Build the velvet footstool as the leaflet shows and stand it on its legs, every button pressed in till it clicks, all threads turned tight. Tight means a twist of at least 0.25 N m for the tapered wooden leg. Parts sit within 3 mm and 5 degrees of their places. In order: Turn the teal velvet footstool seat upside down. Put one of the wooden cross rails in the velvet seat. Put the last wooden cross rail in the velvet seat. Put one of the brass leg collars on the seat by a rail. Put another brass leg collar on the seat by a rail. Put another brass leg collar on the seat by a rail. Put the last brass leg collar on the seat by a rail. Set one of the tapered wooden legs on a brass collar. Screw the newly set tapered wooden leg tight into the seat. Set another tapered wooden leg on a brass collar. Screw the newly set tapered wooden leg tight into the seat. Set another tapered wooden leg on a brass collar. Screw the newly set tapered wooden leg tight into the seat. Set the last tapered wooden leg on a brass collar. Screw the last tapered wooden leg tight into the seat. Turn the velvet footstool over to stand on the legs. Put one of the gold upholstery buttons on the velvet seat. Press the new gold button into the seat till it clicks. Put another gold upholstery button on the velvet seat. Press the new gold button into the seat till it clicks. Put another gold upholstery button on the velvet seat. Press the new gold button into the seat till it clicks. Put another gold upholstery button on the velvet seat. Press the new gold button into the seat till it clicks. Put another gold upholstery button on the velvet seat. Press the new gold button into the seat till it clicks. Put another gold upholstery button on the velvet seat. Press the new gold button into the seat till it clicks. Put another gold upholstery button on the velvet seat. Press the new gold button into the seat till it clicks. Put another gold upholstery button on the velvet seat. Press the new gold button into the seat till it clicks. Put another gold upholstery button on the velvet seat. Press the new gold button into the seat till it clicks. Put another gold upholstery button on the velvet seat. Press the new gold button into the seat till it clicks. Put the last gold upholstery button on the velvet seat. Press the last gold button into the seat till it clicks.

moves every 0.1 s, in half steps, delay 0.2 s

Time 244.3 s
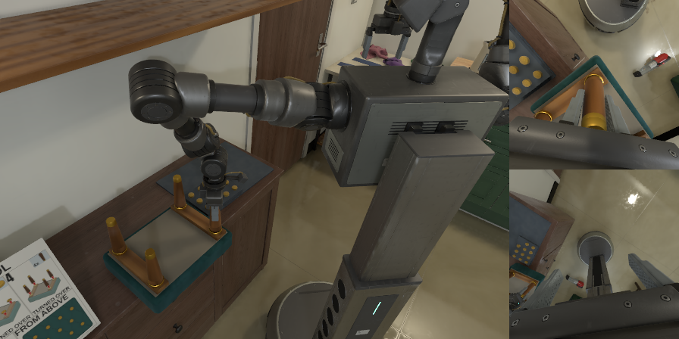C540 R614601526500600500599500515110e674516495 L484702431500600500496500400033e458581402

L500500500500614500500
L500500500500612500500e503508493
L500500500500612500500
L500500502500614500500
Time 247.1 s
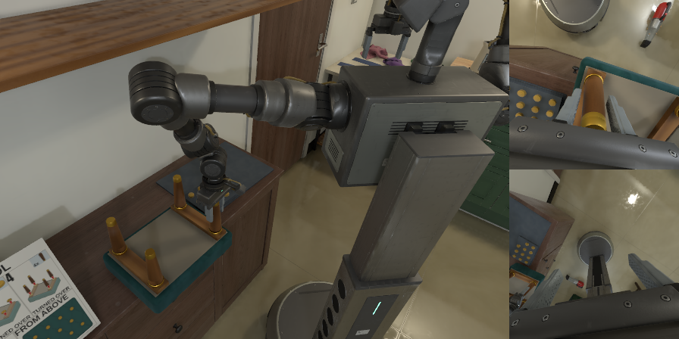C540 R614601526500600500599500515110e674516495 L484702431500600500456500410044e458582401

L500500498498386500500
L500500500498386500500e498500502
L500500500500388500500
L500500502500386500500
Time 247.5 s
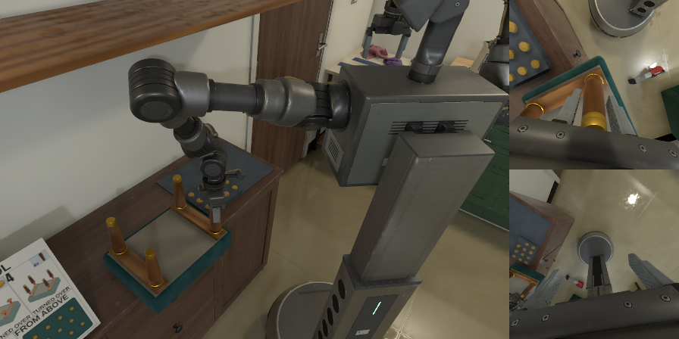C540 R614601526500600500599500515110e674515495 L484702431500600500533500406044e458581403

L502500498500388500500
L502500500500386500500
L500500500500386500500
L500500502500386500500
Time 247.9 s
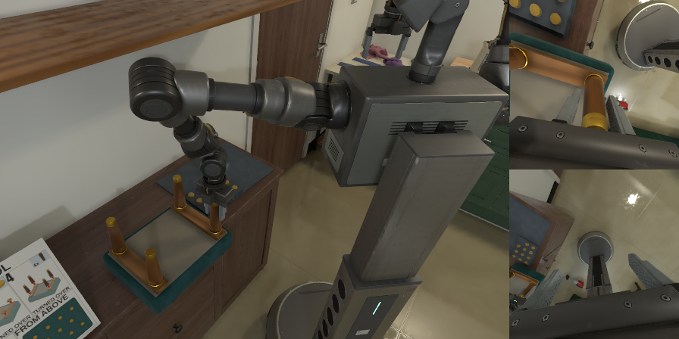C540 R614601526500600500599500515110e674516495 L484702431500600500591500458044e458581404

L500500500500388500500e500502502
L500498500500388500500
L500498500500386500500
L502500500500394500500
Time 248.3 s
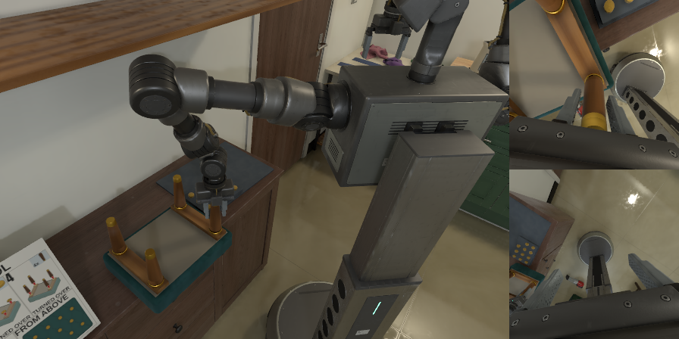C540 R614601526500600500599500515110e674516495 L484702431500600500594500535044e457580406

L502500500500432500500
L500500500500472500500
hold
L500500500500500500460
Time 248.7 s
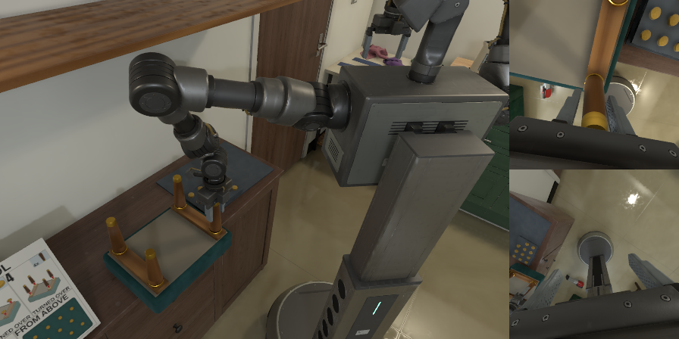C540 R614601526500600500599500515110e674516495 L484702431500600500557500582044e457580407

L500500500500500500460
L500500500500500500460
L500500500500500500490
L500500500500500500490
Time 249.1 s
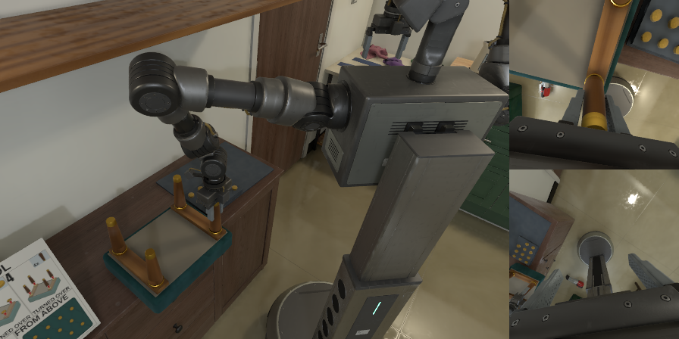C540 R614601526500600500599500515110e674516495 L484702431500600500556500583033e457579407

L500500500500500500490
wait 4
L500500500500544500500
L500500500500590500500e502504490
L500500500500612500500
L500500500500612500500
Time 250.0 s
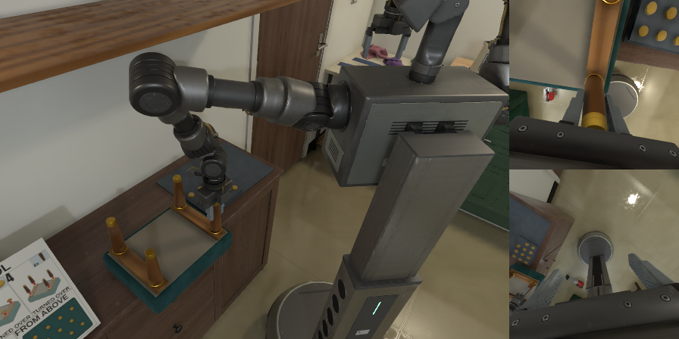C540 R614601526500600500599500515110e674516495 L484702431500600500571500570033e457580407

L500500500500612500500
L500500500500612500500
L500500500500614500500e502504490
L500498500500614500500
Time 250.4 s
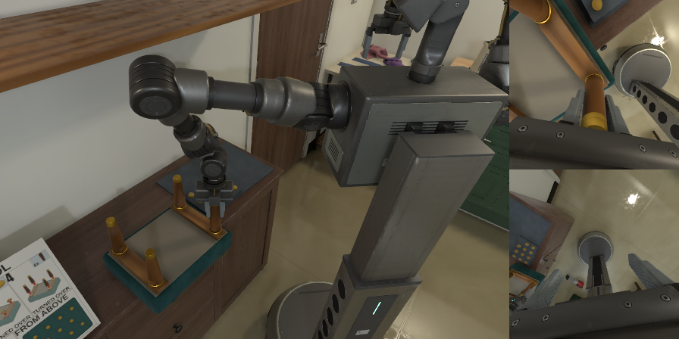C540 R614601526500600500599500515110e674516495 L484702431500600500600500499033e457580405

L500498500500614500500
L500498500500614500500
L502498500500614500500e502504490
L502498500500614500500
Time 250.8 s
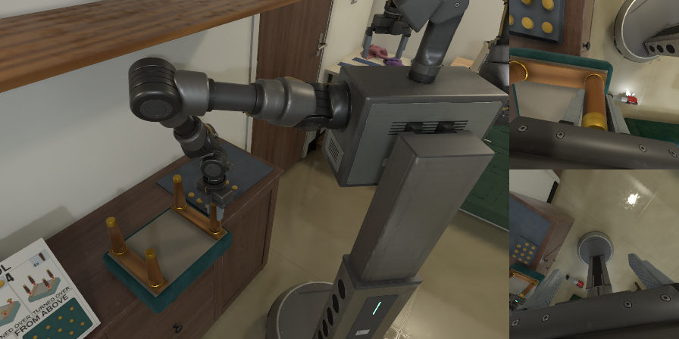C540 R614601526500600500599500515110e674516495 L484702431500600500569500428033e458581404

L500498500500612500500
L502498500500612500500
L502498500500612500500e503504493
L500498500500612500500
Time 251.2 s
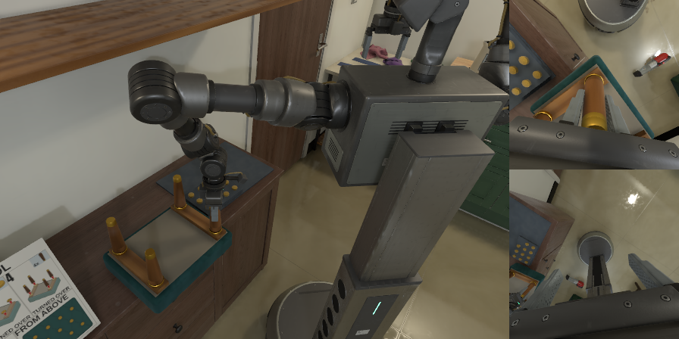C540 R613601526500600500599500515110e674515495 L484702431500600500496500400033e458582403

L500498500500614500500
L502498500500612500500e503504491
L500498500500614500500
L500498500500614500500
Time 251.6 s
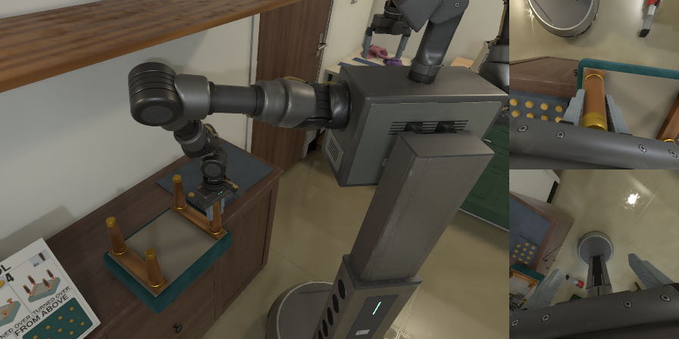C540 R613601526500600500599500515110e674516495 L484702431500600500426500433033e458582401

L500498500500614500500
L500498500500614500500e503504491
L500498500500612500500
L500498500500614500500
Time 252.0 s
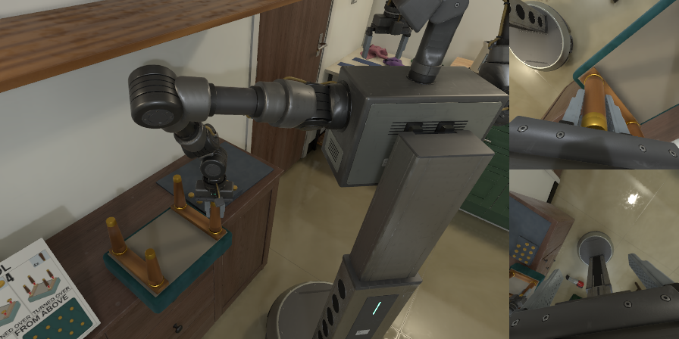C540 R614601526500600500599500515110e674516495 L484702431500600500400500506033e459583400

L500498500500614500500e504506489
L500498500500606500511
L500498500500570500500
hold
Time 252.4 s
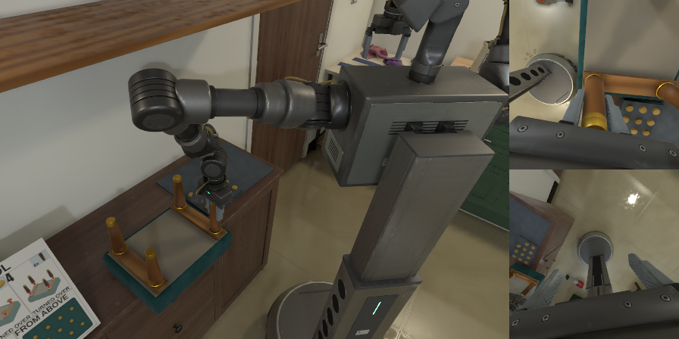C540 R614601526500600500599500515110e674515495 L484702431500600500434500575033e459584399

hold
L502500500500492500500
L502500500500456500500
L502500500500416500500
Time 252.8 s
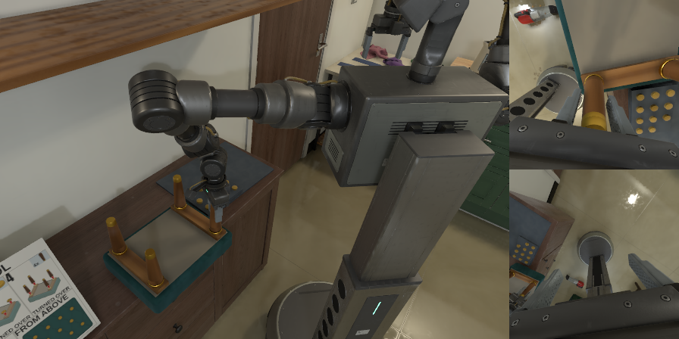C540 R614601526500600500599500515110e674516495 L484702431500600500451500587044e460584398

L500500500500392500500
L500498500500386500500e499498506
L500498500500386500500
L500500500500386500500
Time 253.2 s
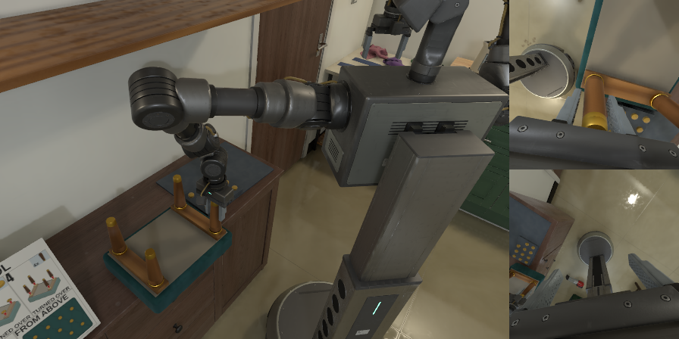C540 R614601526500600500599500515110e674516495 L484702431500600500411500546044e459584399

L500500500500386500500
L500500500500388500500e500498500
L500500500500388500500
L500500500500386500500
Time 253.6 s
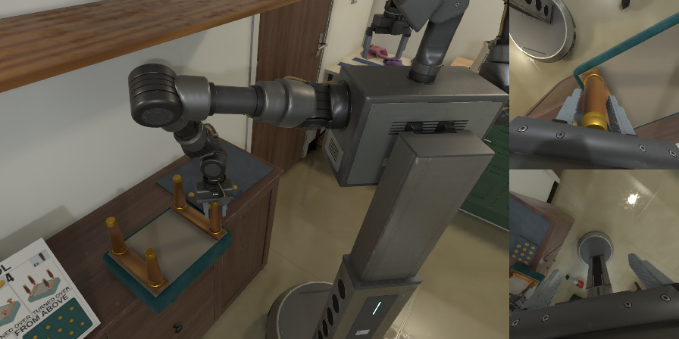C540 R614601526500600500599500515110e674515495 L484702431500600500405500468044e459583401

L502500500500388500500
L502500500500388500500
L500498502500386500500e499498506
L500498500498388500500
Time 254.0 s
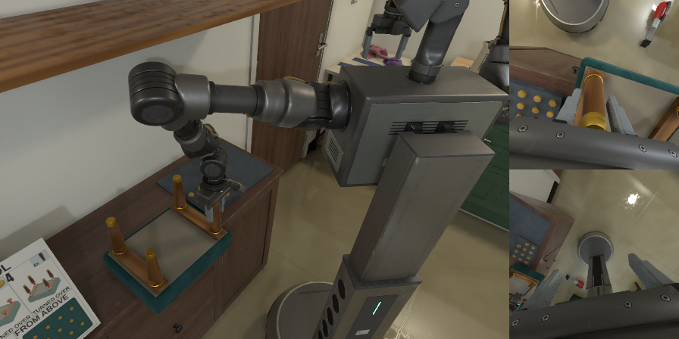C540 R614601526500600500599500515110e674515495 L484702431500600500456500410044e458582401

L500500500498388500500
L500500498500388500500
L500500500500386500500e500498500
L500500500500388500500
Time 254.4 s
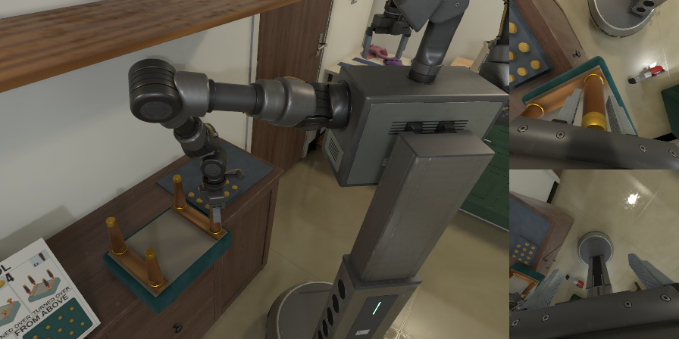C540 R614601526500600500599500515110e674515495 L484702431500600500533500406044e458581403

L500500500500388500500
L500500500500386500500
L500500500500386500500
L500500500500386500500e500500502
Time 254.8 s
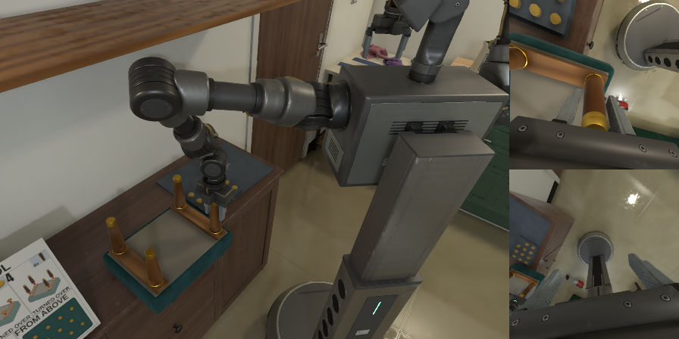C540 R614601526500600500599500515110e674515495 L484702431500600500591500458044e458581404

L500498500500388500500
L502498500500388500500
L502500500500386500500
L502500502500394500500
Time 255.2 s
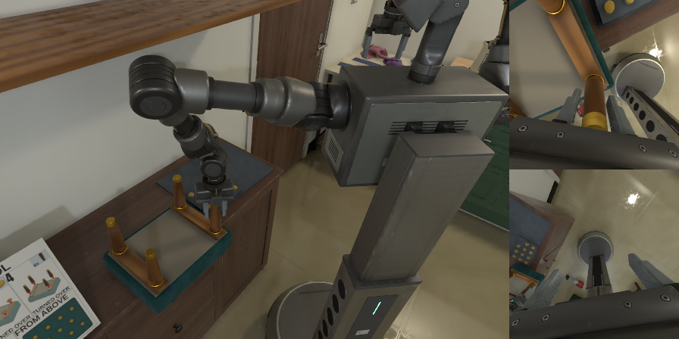C540 R614601526500600500599500515110e674516495 L484702431500600500593500536044e458580405

L500500500500430500500
hold
L500500500
L500500500500500500460
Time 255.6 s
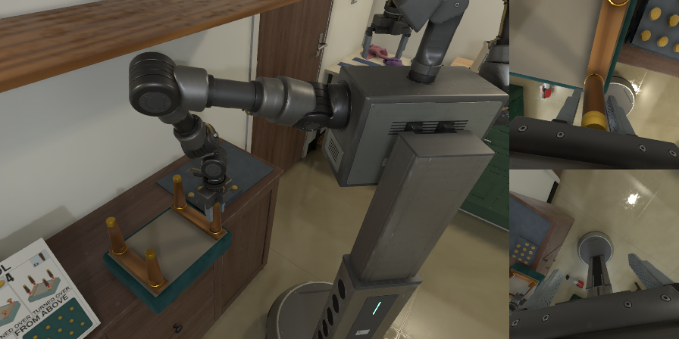C540 R614601526500600500599500515110e674516495 L484702431500600500557500582044e457579407

L500500500500500500460
L500500500500500500460
L500500500500500500467
hold
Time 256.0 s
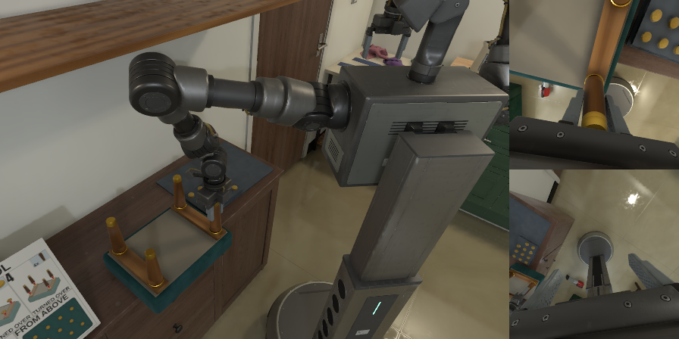C540 R614601526500600500599500515110e674516495 L484702431500600500556500583033e457579407

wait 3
L500500500500546500500e503504491
L500500500500590500500
L500498500500612500500
L500498500500612500500
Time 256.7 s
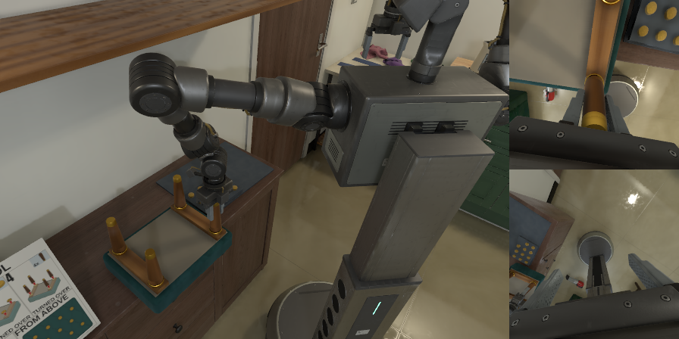C540 R614601526500600500599500515110e674516495 L484702431500600500571500570032e457580406

L500498500500612500500
L500498500500612500500e502504490
L500498500500612500500
L500498500500614500500
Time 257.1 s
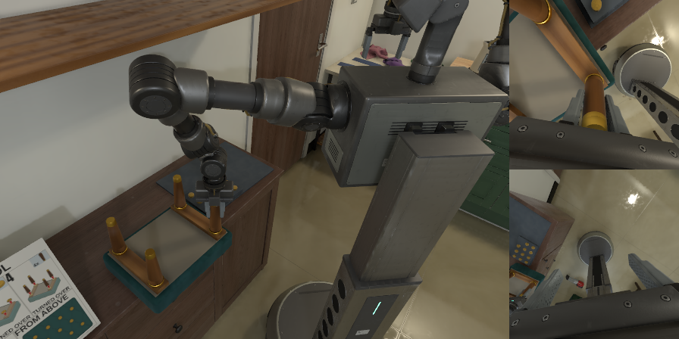C540 R613601526500600500599500515110e674516495 L484702431500600500600500499032e457580405

L500498500500614500500
L502498500500614500500e503504493
L502498500500614500500
L502498500500614500500
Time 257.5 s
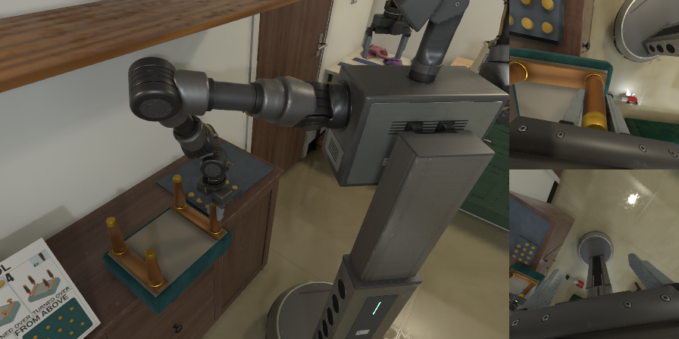C540 R613601526500600500599500515110e674515495 L484702431500600500569500427032e458581404

L502498500500614500500e503504491
L502498500500614500500
L502498500500612500500
L502498500500612500500
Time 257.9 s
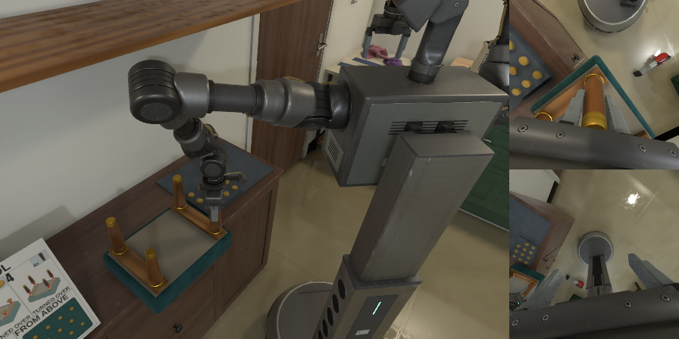C540 R613601526500600500599500515110e674515495 L484702431500600500496500400032e458582403

L502498500500612500500e503504491
L502498500500612500500
L500498500500614500500
L500498500500614500500e503504491
